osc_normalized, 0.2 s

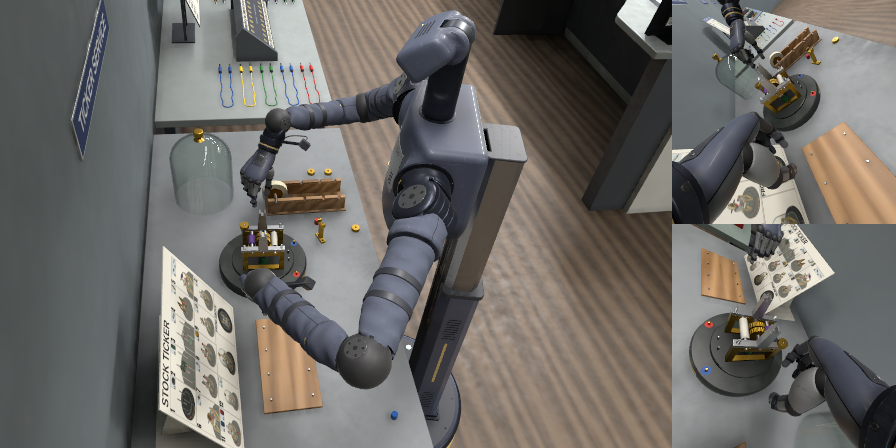R 461 -157 157, 0 5 -100, 44 89 5, 28, tips 15 17 124, 15 78 126, 6 44 74, -10 41 66, -21 39 60. L 394 214 153, 0 0 -100, -23 97 0, 15, tips 15 -25 124, 15 -68 126, 6 -43 74, -10 -40 66, -21 -39 60. Base. Camera 251 1100 1311, -1 -72 -70, -99 -7 8

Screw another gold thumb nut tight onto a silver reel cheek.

[-0.099, -0.263, -0.059, -0.008, -0.004, 0.061, 0.70, 0.006, 0.071, -0.012, 0.006, -0.061, -0.013, 0.000, 0.000, -0.012, 0.000, 0.003, -0.009, -0.001, 0.001, -0.009, 0.000, 0.000, 0.000, 0.000, 0.000, 0.000, 0.69, 0.000, 0.000, 0.000, 0.000, 0.000, 0.000, 0.000, 0.000, 0.000, 0.000, 0.000, 0.000, 0.000, 0.000, 0.000, 0.000, 0.000, 0.000]
